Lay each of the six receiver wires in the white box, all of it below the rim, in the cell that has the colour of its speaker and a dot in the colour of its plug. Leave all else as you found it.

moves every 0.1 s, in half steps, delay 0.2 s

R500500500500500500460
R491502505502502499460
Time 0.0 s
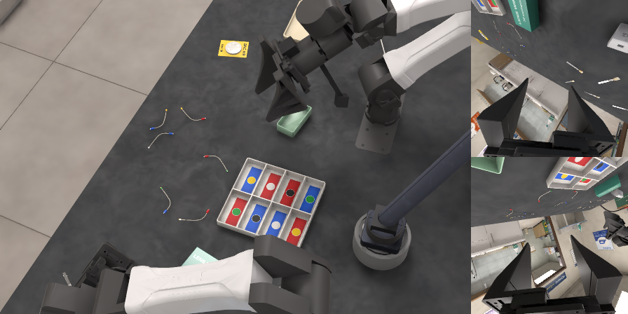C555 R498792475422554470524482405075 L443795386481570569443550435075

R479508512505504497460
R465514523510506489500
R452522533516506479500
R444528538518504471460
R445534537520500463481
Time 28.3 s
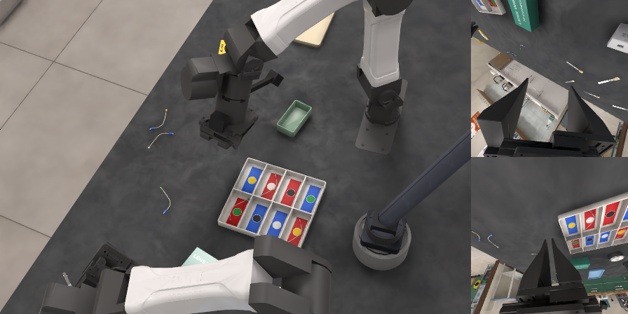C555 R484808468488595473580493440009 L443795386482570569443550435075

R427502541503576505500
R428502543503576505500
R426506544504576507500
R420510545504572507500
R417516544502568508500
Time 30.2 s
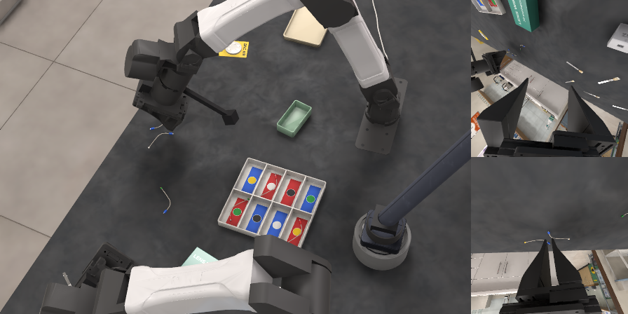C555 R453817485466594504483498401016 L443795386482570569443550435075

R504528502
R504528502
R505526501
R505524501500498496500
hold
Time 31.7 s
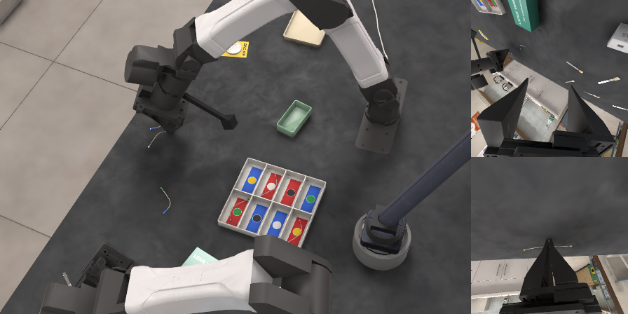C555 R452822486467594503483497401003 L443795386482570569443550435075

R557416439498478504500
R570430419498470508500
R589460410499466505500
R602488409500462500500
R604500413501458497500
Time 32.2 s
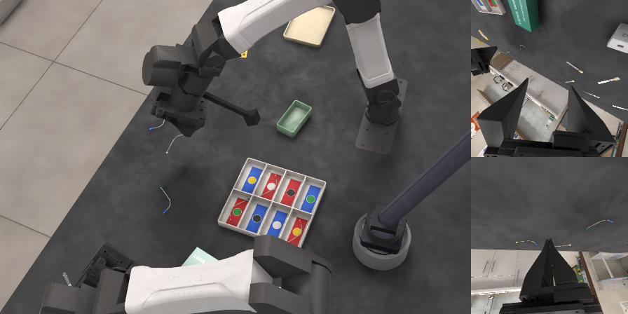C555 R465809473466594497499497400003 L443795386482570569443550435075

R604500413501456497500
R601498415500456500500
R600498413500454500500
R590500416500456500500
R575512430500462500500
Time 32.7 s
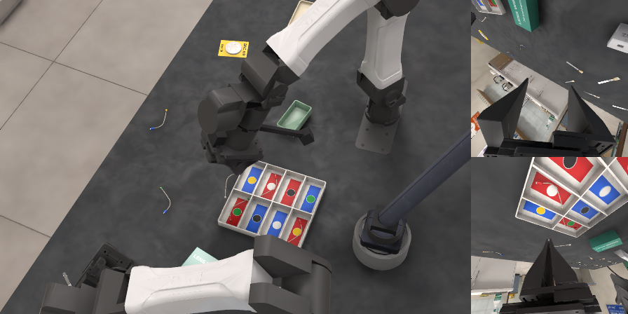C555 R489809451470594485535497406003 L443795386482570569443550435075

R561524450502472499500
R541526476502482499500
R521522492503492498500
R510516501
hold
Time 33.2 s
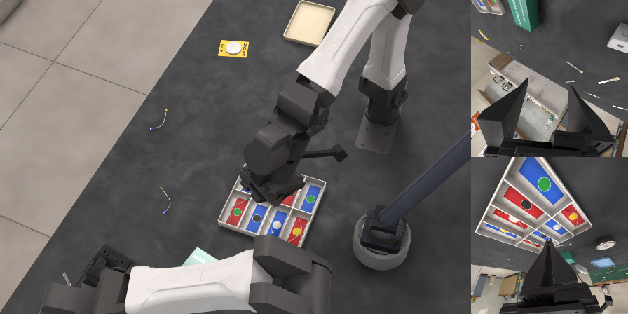C555 R504812438475594479557497418003 L443795386482570569443550435075

hold
hold
R503508501
hold
hold
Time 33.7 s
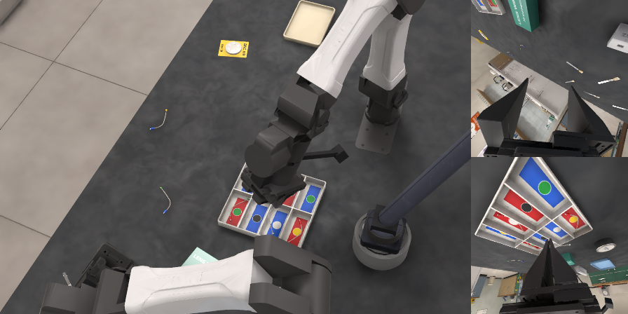C555 R504813438475595479557497418003 L443795386482570569443550435075

hold
hold
hold
hold
hold
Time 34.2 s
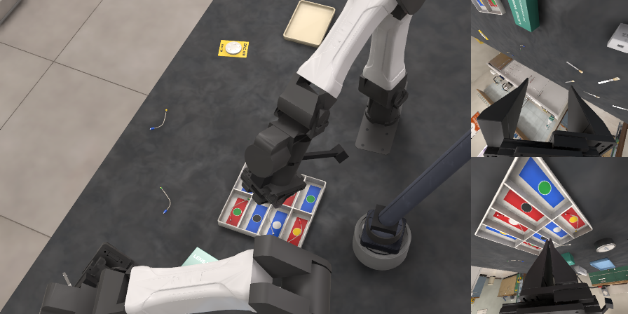C555 R504813438475595479557497418003 L443795386482570569443550435075

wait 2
R499516503502502499500
R497524507501506497500
R499530505
R500530504
R503528498
R506528494501500497500
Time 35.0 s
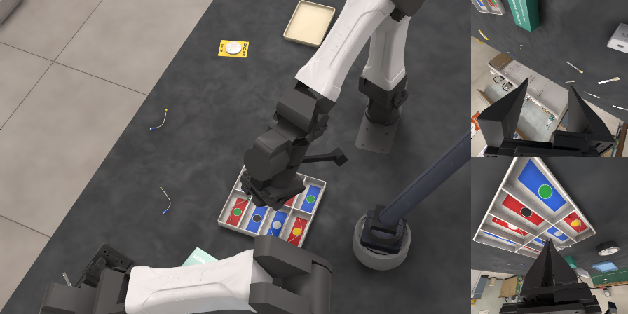C555 R504816439476595480556497417003 L443795386482570569443550435075

R507524496501498497500
R510518497
R510512497502498499500
hold
hold
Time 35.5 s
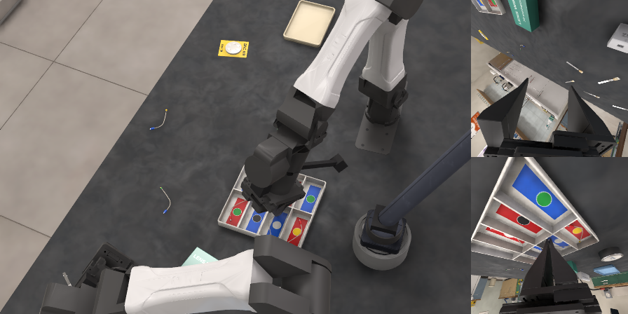C555 R505820438476595480556497417003 L443795386482570569443550435075

hold
R503508501502500499510
R503508501502500499507
hold
hold
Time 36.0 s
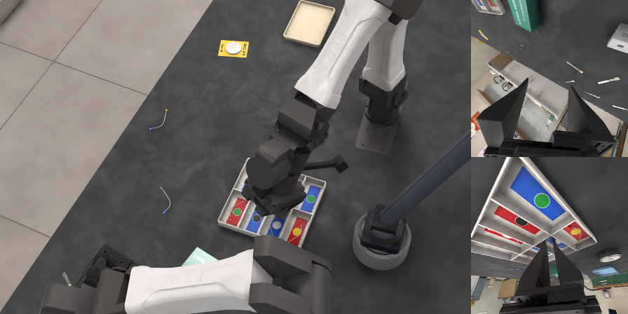C555 R505820437476595480557497418011 L443795386482570569443550435075

hold
hold
hold
hold
R501478506501502497500
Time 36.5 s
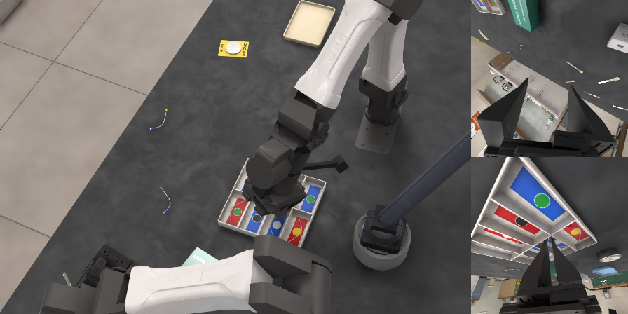C555 R505820437476595480557497418009 L443795386482570569443550435075

R494448513501504497500
R462428530498512501500
R422430549494520506500
R398452567494526506500
R396476576495524503500
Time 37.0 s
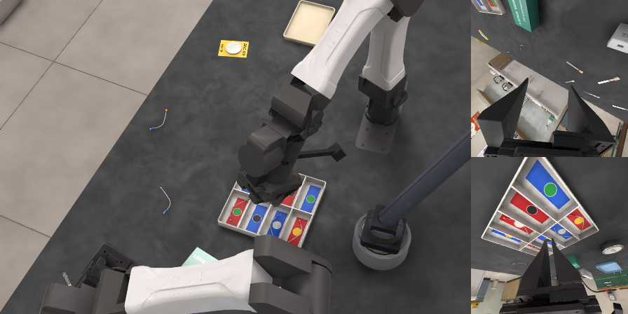C555 R501812442477596482552497415009 L443795386482570569443550435075

R403494579497520502500
R406504584497516499500
R403506588497514499500
R400504587497512499500
R398504586497510502500
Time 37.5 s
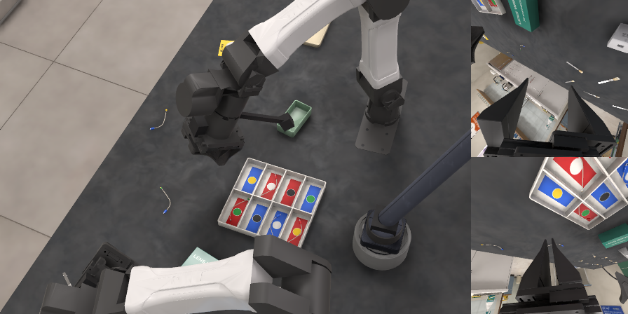C555 R476808460471594484535495406009 L443795386482570569443550435075

R399506585497508502500
R401512584499506503500
R404522580499506503500
R424536564499506503500
R445548544499504503500
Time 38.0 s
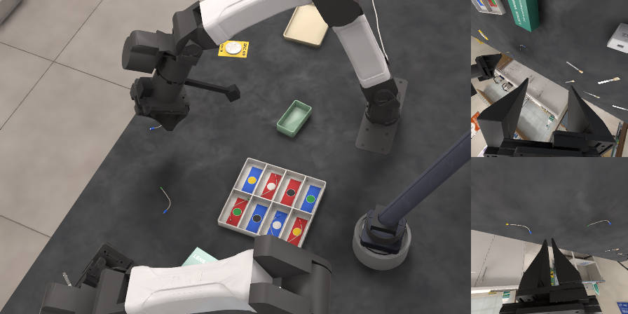C555 R451809481467593485527494404009 L443795386482570569443550435075

R474544527
R491532512499500498500
R498518504
hold
hold
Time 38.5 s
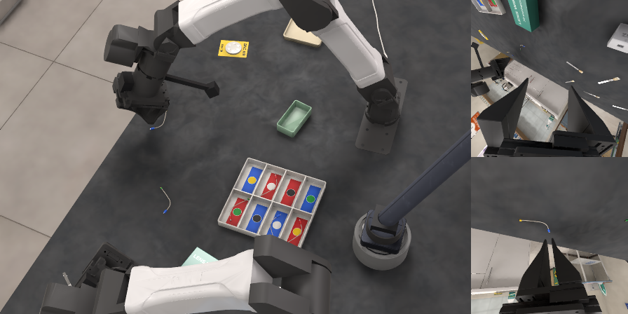C555 R443816489466593486524494403009 L443795386482570569443550435075

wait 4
R500522500499498498512
R500530500
R501534502
R503534501
R504532500
R505528501
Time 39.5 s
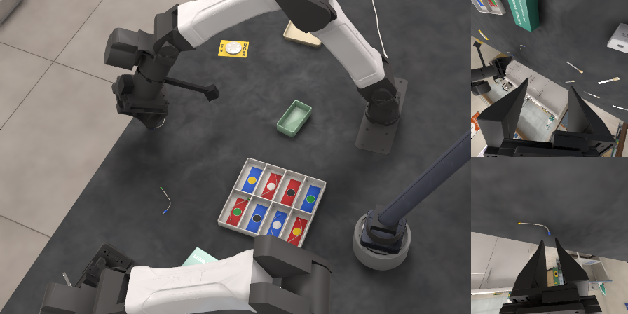C555 R442819489465593486524495403021 L443795386482570569443550435075

R505524501
R504522500
hold
R504520502498500497500
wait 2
R504522500498498497479
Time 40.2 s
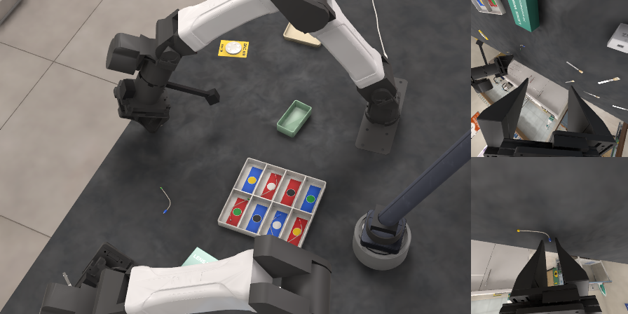C555 R442822489465593486524494403021 L443795386482570569443550435075

hold
hold
hold
R505522504
hold
hold
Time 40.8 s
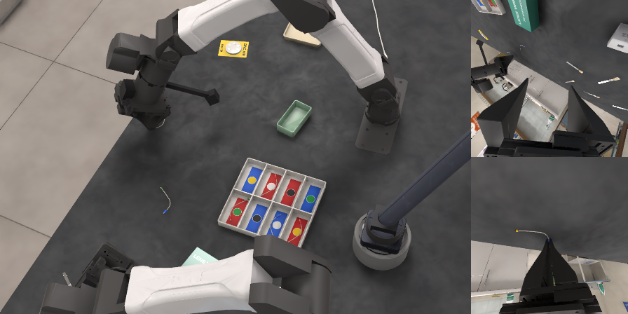C555 R442822488465593485525493403003 L443795386482570569443550435075

R511492496501500497500
R521462485503502498500
R544436469504506500500
R562422447505510501500
R578434428505514501500
R589456422507516503500
R605480419506518499500
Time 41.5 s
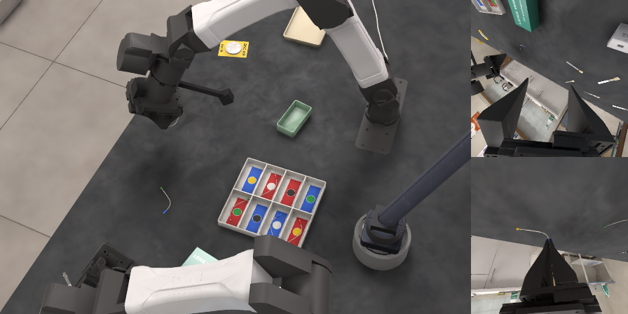C555 R450814483467594488522495402003 L443795386482570569443550435075

R611492420504516495500
R607500422504512495500
R604506424
R590516433502498496500
R568522450501494497500
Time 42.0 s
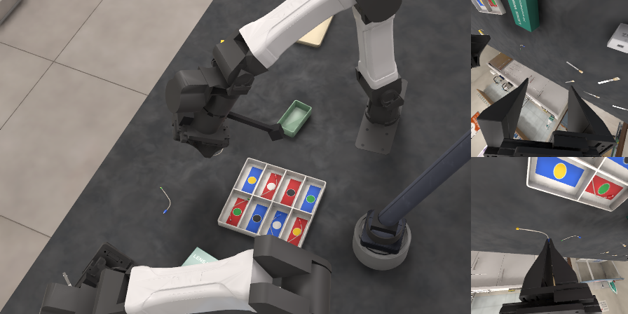C555 R475809460466594495510499400003 L443795386482570569443550435075

R544524469
R524518490502500499500
R510508497502500499500
hold
hold
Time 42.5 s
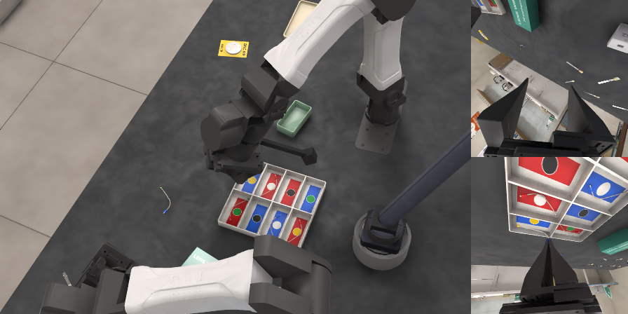C555 R488814451469595495513499401003 L443795386482570569443550435075

hold
hold
hold
hold
hold
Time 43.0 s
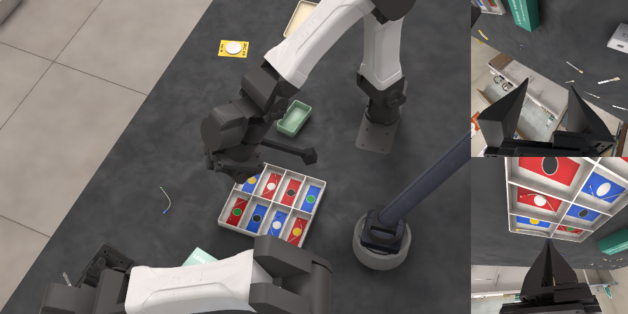C555 R488814451469595495513499401003 L443795386482570569443550435075

hold
hold
hold
hold
hold
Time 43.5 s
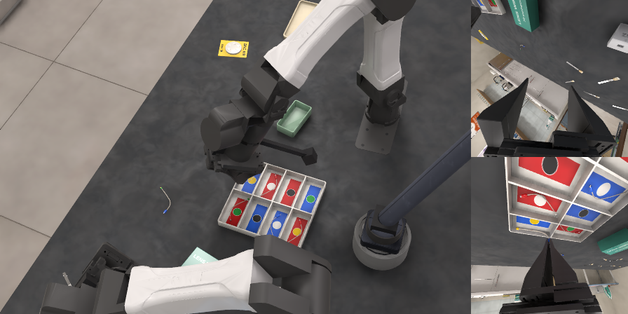C555 R488814451469595495513499401003 L443795386482570569443550435075

R498510504500502500500
R497520507500504500500
R501528506502504499500
R505532509
R508528509
R511520507502500499500
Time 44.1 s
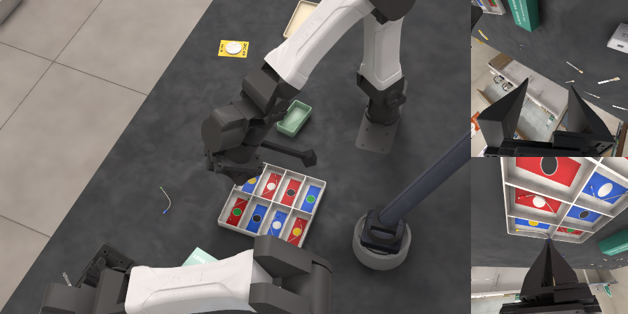C555 R487816452468595495512499401003 L443795386482570569443550435075

R510514506
R510510506
hold
hold
R500498500499500503500
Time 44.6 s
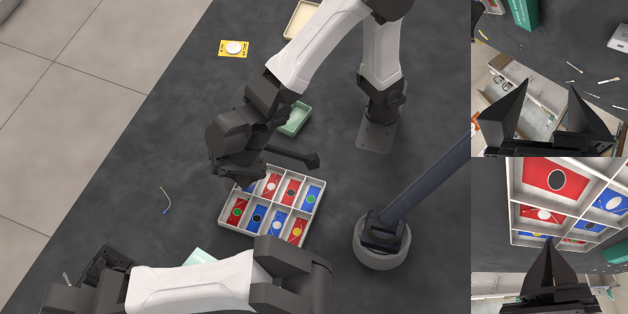C555 R490820453469595496513500401003 L443795386482570569443550435075

hold
R500498500499500503510
R499496498499500503507
hold
hold
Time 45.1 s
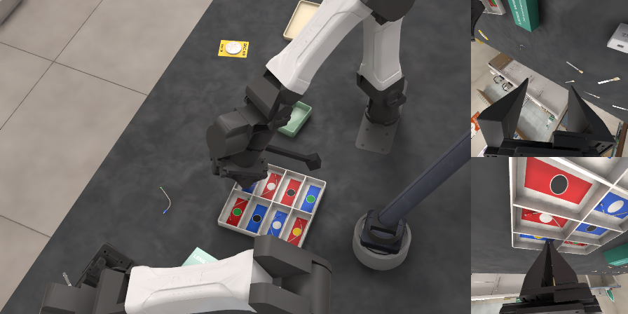C555 R490820453470595496512500401004 L443795386482570569443550435075

hold
hold
R501472502500500500500
R496450500499496498500
R464438486495482499500
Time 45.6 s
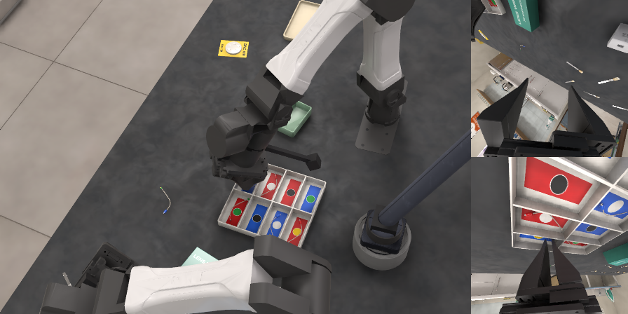C555 R490820453470595496513500401009 L443795386482570569443550435075

R427444471489464502500
R404464468488452503500
R408488471489444502500
R415502474491442501500
R417506477492442502500
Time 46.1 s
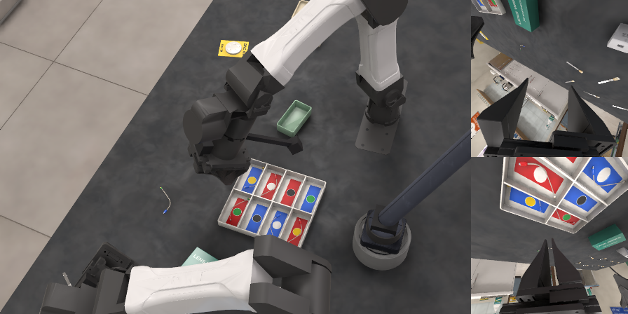C555 R479809449472595485533495406009 L443795386482570569443550435075

R411510479493444504500
R410518481494450506500
R424534485494464506500
R443546490496476505500
R469546495499486503500
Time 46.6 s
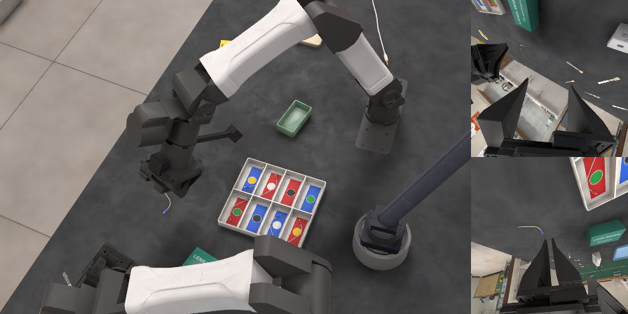C555 R458810442480592467573491432009 L443795386482570569443550435075

R487532498501494502500
R494518501500500500500
hold
hold
hold
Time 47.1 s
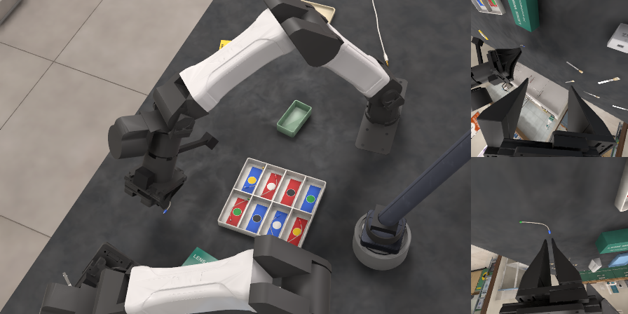C555 R451816441482592464580493440009 L443795386482570569443550435075

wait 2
R502520499501500497512
R502528496
R503532498499500498500
R503530498
R506528499
R503524498501500497500
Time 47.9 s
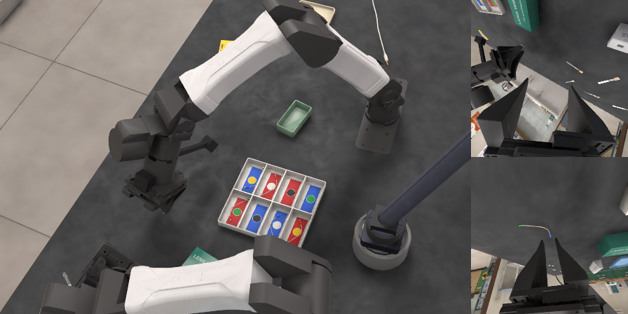C555 R451819440482591464580493441021 L443795386482570569443550435075

R506524499
R506520499500500496500
R506520499
hold
hold
R505520497500500496479
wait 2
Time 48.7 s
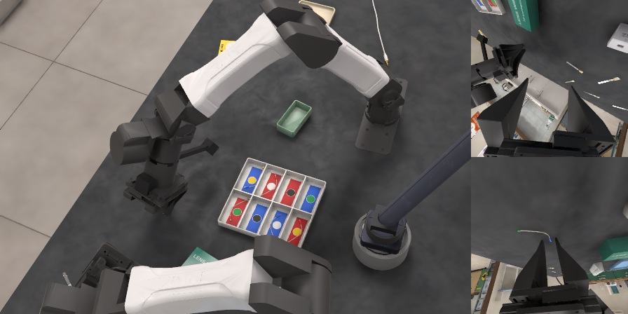C555 R451821440482591464580492441021 L443795386482570569443550435075

hold
hold
hold
R510492501504502500500
R520464502504506500500
R544438504505518501500
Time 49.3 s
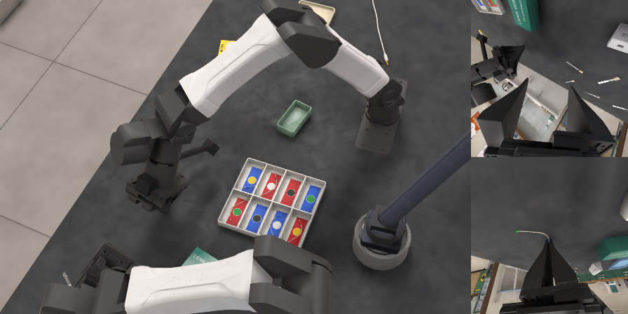C555 R452821439483591463580491441003 L443795386482570569443550435075

R567422502506532506500
R588432499507542508500
R596456497507548508500
R608482501508554502500
R618496507510556497500
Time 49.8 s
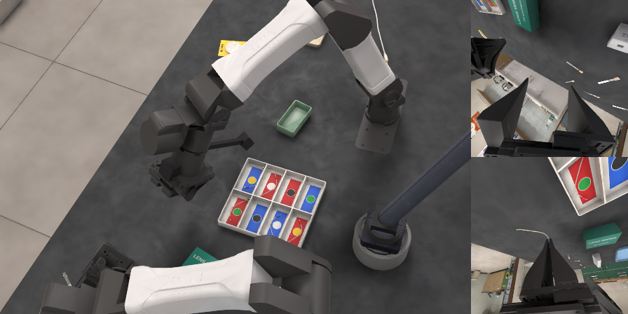C555 R466809440474593473564496424003 L443795386482570569443550435075

R630500511510556497500
R630498511510554497500
R632498510508546498500
R625502507505536497500
R604514503502522499500
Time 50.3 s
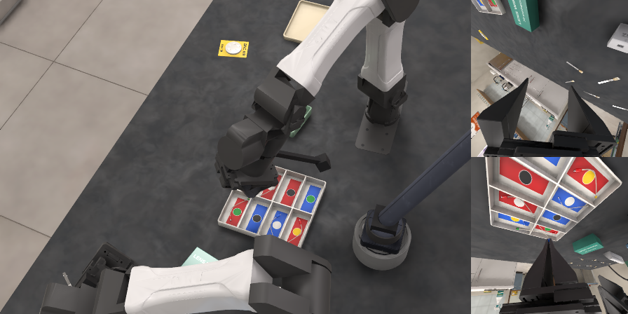C555 R495808441467594493524502403003 L443795386482570569443550435075

R579524500500512500500
R548524502502504499500
R524516505502502499500
R508508502
hold
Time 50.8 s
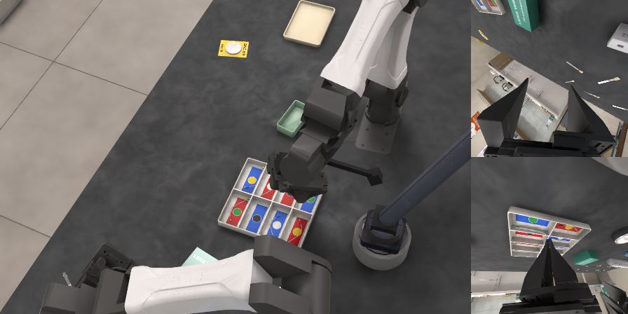C555 R515812441468595499511502401003 L443795386482570569443550435075

hold
R501500502
hold
hold
hold
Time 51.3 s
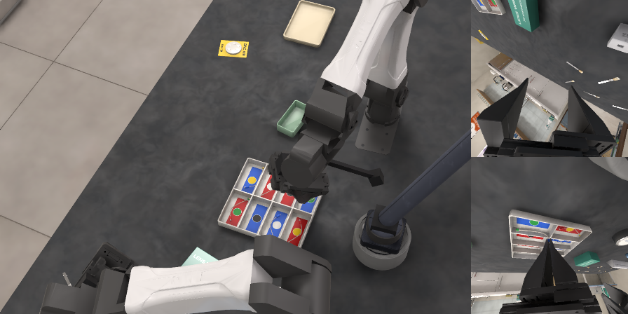C555 R515813441468595499511502401003 L443795386482570569443550435075

hold
hold
hold
hold
hold
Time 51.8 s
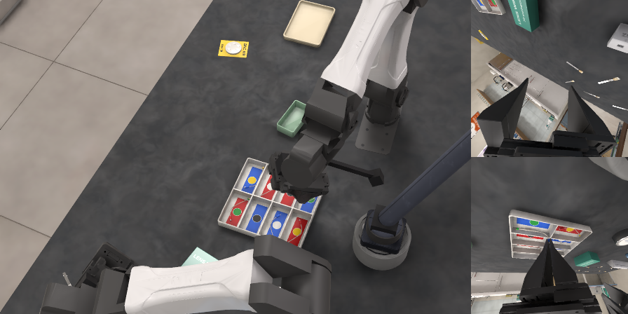C555 R515813441468595499511502401003 L443795386482570569443550435075

hold
hold
R498510504500502500500
R494520506500504500500
R496526505
R497530507
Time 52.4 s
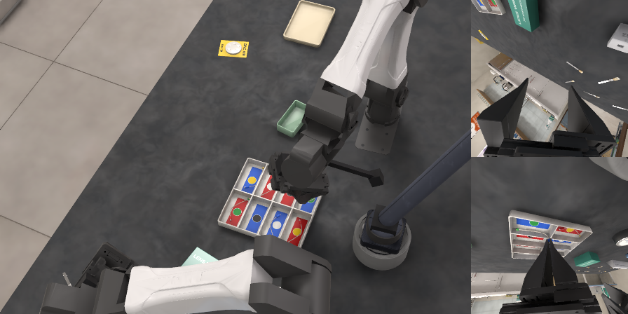C555 R515814441468595499510502401003 L443795386482570569443550435075

R506528506502500499500
R513522506502498499500
R513516506
R512512505500498500500
R508508502500498500500
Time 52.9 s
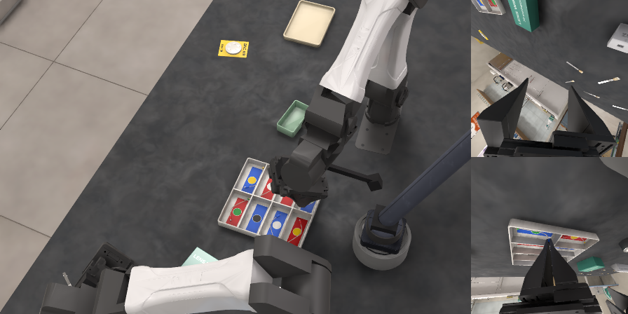C555 R516819442468595499510502401003 L443795386482570569443550435075

hold
hold
R501498497498500501510
R501498497498500501507
hold
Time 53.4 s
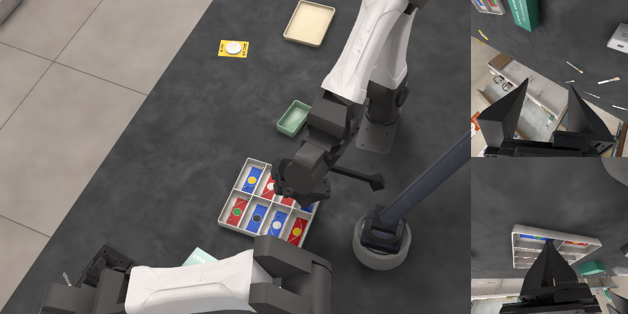C555 R517820443469595499511503401003 L443795386482570569443550435075

hold
hold
hold
R503472505499500498500
R504446514498496497500
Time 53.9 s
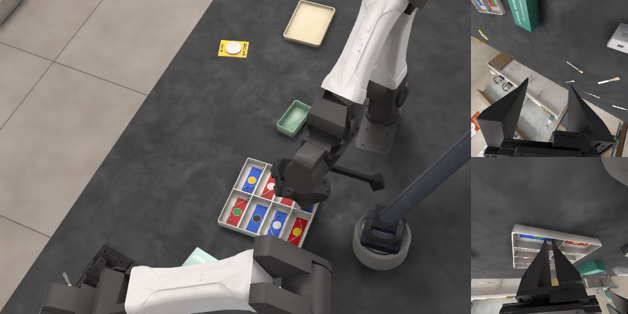C555 R517820443469595499511503401009 L443795386482570569443550435075

R496430537492478495500
R485430560485458495500
R477434574483442499500
R480444577486434499500
R486452578488432500500
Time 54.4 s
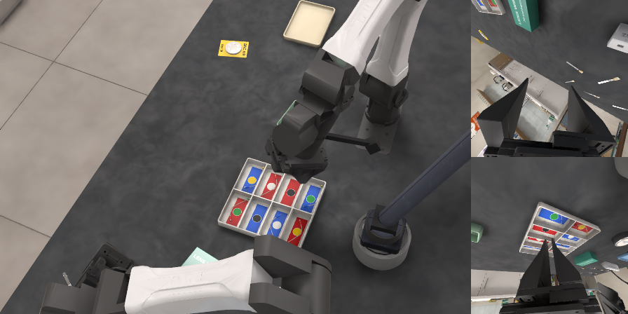C555 R515807452474596489530497405009 L443795386482570569443550435075

R484452579487432501500
R475448583486438504500
R466450583487450505500
R462462581491468508500
R462476569495486508500
